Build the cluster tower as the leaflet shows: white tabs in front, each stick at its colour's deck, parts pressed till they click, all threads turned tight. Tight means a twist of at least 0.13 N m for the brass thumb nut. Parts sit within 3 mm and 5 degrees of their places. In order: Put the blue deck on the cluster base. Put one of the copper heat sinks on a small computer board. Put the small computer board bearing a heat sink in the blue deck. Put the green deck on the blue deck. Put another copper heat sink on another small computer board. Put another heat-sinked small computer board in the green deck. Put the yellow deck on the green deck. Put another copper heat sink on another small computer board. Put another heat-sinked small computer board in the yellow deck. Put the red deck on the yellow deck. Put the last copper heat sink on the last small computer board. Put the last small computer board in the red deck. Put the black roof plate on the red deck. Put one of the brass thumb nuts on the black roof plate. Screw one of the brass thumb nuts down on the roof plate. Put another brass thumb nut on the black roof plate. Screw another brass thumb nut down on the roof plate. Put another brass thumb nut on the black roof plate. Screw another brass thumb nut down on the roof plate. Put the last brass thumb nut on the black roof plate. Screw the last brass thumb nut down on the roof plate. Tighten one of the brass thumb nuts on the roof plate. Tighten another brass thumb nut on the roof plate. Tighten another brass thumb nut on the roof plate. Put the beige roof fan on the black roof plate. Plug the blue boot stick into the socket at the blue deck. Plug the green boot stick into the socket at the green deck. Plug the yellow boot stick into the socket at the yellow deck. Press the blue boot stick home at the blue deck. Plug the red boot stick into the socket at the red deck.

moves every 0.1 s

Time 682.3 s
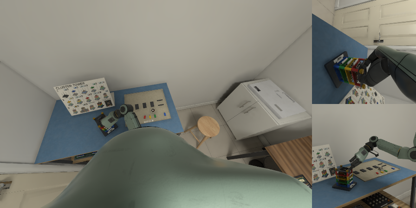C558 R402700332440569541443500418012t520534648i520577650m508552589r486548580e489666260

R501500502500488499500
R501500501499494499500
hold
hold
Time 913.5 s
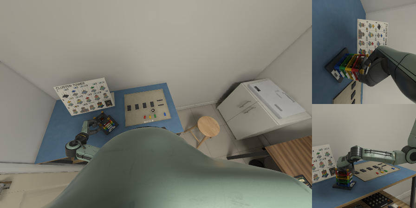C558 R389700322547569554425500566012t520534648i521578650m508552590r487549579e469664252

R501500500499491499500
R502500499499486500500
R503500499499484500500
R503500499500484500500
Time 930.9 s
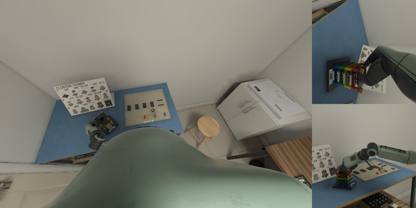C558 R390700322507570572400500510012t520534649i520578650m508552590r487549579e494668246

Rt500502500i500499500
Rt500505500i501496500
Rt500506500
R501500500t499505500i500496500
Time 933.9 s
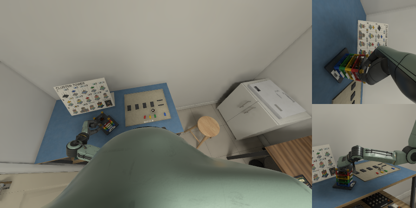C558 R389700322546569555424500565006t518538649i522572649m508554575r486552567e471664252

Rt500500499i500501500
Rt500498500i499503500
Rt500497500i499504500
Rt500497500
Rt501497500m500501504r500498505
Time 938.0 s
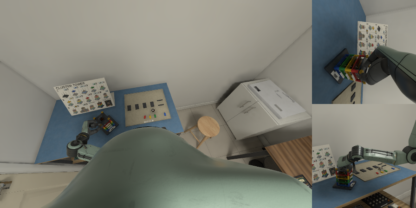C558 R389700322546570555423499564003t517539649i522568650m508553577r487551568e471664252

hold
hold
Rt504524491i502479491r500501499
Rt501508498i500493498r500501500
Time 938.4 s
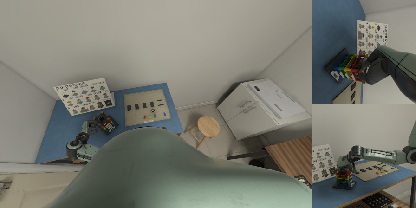C558 R389700322546570555424499565003t518539649i522569650m508554576r487551568e471664252

R501501500t500499500i501500500r500499500
Ri501501500r500499501
R501501500500500499500t501499500
Ri501500500
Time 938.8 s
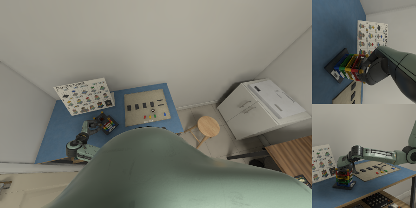C558 R389699322546570555424500565006t518537649i522571650m508554576r487551568e470664252

Rt500497500i500502500
Rt500495500i499507500m500499503r500499503
Rt501497500i499509500m500500505r500499506
Rt501500500i498509500m500497507r500498508
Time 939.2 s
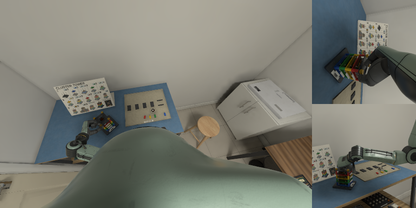C558 R389700322547569555424500565011t518533649i522574650m508553578r487550570e470664252

Rm499499508r500499507
Rr500499505
Rm500502504
Ri499500500m500500503
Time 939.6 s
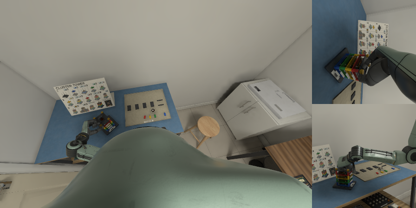C558 R389700322547569555424500565014t519534649i520582650m508552587r487548579e471664252

Ri500499500m500500503
R500500500500499500500i500497500m500500502
R501500500500493500500i500496500
R502500499499487500500
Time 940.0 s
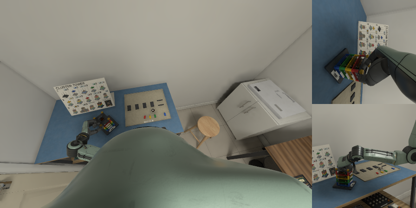C558 R389700322544569557421500561013t519534649i520580650m508552589r487548579e473664251

R503500498499485500500
R503500498500484500500i500498500
R503500499500483501500
R503500500500483501500
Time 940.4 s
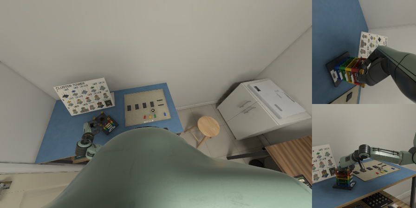C558 R389700322529570565409500540012t519534649i520578650m508552590r487548579e483667249

R503501500500484500500
R503501499500484500500
R503500499500484500500
R502500500500486500500
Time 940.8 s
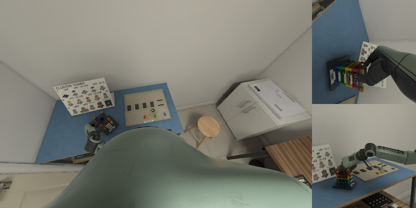C558 R390700322512570571401500517012t519534649i520577650m508552590r487548579e492668247

R501500501500492501500
hold
R500500500500500500500
Rt500503500i500497500
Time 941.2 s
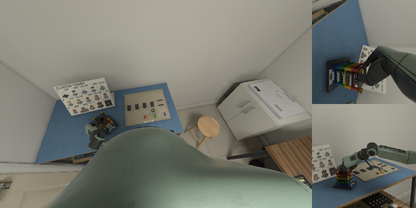C558 R390700322507570571400500509012t519534649i520577650m508552590r487548579e494668246

Rt501506500i501494500
Ri501494500
Rt500506500i501494500
Rt500502499i500498499
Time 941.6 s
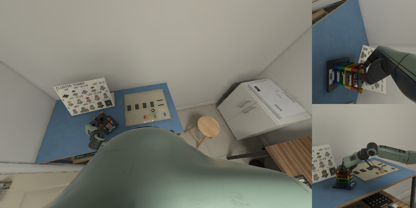C558 R390700322507570571400500510005t519539650i521572651m508552590r487548579e494668246

Rt501512496i502487496m500500498r500500499
R500501500t502523492i504477491m500499496r500500496
Rt503531488i505471487
R500501499500501500500i505472487m500500496r500500496
R499501499500506499500t503531488i504471487m500500496r500500497
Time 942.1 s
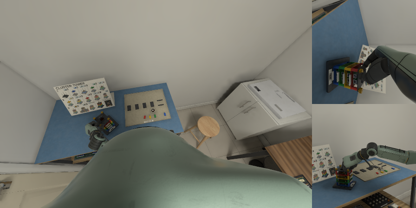C558 R390699322507570571401499510002t520540649i523570650m508552585r487548575e494668246

R498502499499512499500m500500496r500500497
R498502500499516499500m500500496r500501497
R498503500500517499500
R498503500500517499500t505532487m500500496r500501497
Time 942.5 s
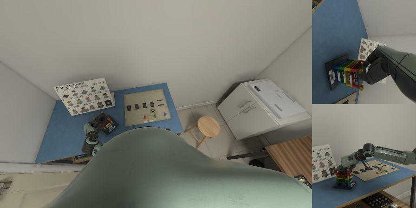C558 R389699322521570568405499531002t518539649i524569650m508552580r487549571e487667248

R498503501499517499500
R498503502499517498500t510531488m500501497r500501497
R500503501499517498500t509518492i502473487
R501503500499517499500t509519492i502474488m500502499r500502499
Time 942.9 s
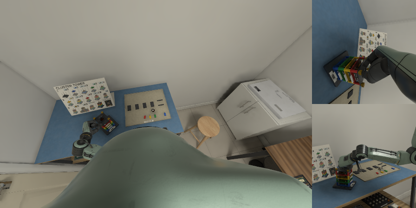C558 R389699322538570561415500553000t513552645i524566649m508553577r487550568e477665251

R501503500500515499500
R502502499500509499500
hold
hold
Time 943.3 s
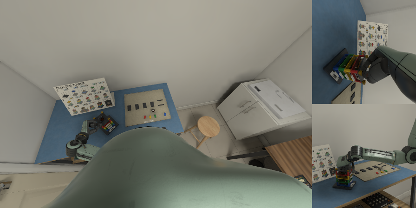C558 R389699322546570555424500564000t512551645i522565649m508554576r487552568e471664252

Rt508515494i503482492
Rt503505499i501494498
Rt500499500i500500499
Ri500500499
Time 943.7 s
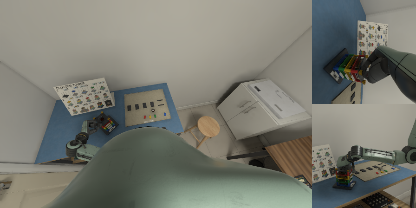C558 R389699322546570555424500564000t511552645i522567649m508554576r487552568e471664252

Rt501498500i500499499
Rt501497501i500498500
Rt501494501i500500499
Rt503486503i499505500m500499503r500499503
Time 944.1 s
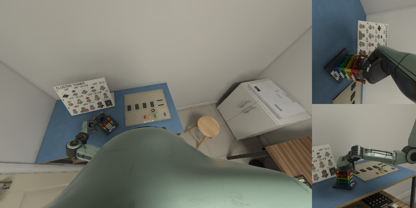C558 R389699322546570555424500565000t511551644i522569649m508554576r487552568e471664252

Rt507481504i499508500m500498505r500499506
Rt510480505i499509501m500499509r500499506
Rt511484504i499504501r500499506
Rt504497501m500501505r500498505
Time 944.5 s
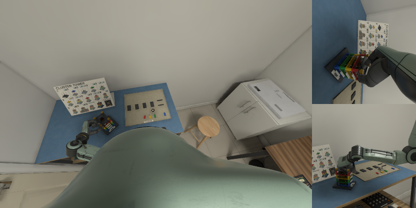C558 R389700322547570555424500565017t520529649i521579650m508552585r487550575e470664252

Rt500504499i500499500m500500503r500498505
Rt498506499m500500503
hold
Rt499502500m499500502
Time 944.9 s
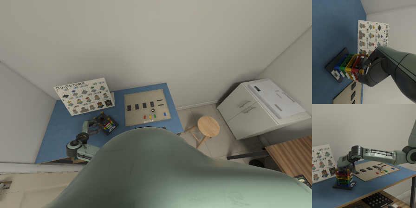C558 R389700322547570555424500565012t520534648i521578650m508552589r487548580e471664252

hold
Rm500500501
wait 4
R501500499500494500500
R502500498500487500500
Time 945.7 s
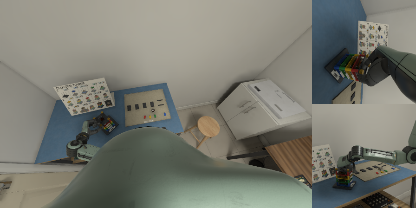C558 R389700322546570555423500564012t520534649i521578650m508552589r487548580e472664251

R503500498500484500500
R503500498500484501500
R502500499500484501500
R502501500500484500500
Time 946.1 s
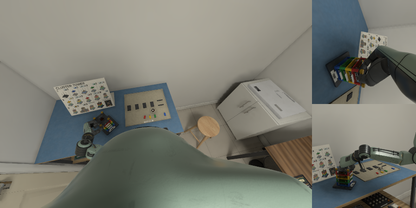C558 R389700322529570565409500541012t520534649i521578650m508552590r487548580e483667249

R502501500501485500500
R503500499501486500500
R502500499500492500500
hold
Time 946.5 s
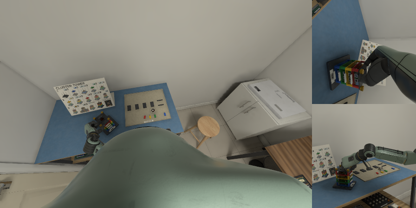C558 R390700322517569570403500523012t520534649i521578650m508552590r487548580e490667248

hold
R499500500500500500500t500501500i500499500
Rt500504500i500496500
Rt500504500
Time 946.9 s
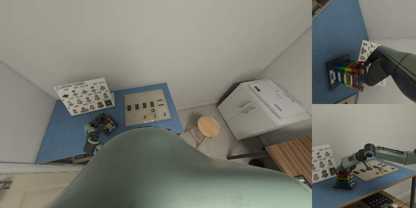C558 R390700322517569570403500523010t520536649i521577650m508552590r487548580e490667247

Rt500504500i501496500
Rt500499500i501495500
Ri501496500
Ri501495500
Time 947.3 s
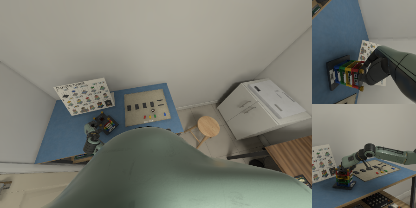C558 R390700322517569570403500523007t520536649i521572650m508552590r487548580e490667247

Rt500506499i500495499
Rt501517495i502485494m500500497r500501497
Rt503527491i505475489m500499496r500500496
R501500501500501500500t502522493i504479491
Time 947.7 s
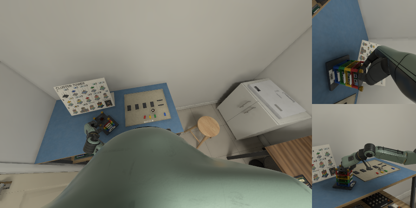C558 R389699322516569571403499523003t521539648i526569650m508552586r487549576e490667248

R500502500499506500500t501517495i501484494m500500496r500500497
R499505499499512499500t500520493i498482492m500500496r500500497
R498502501500515499500t503522492i502478491m500500496r500500497
R498501502500516499500t504525491i503476490m500500496r500501497
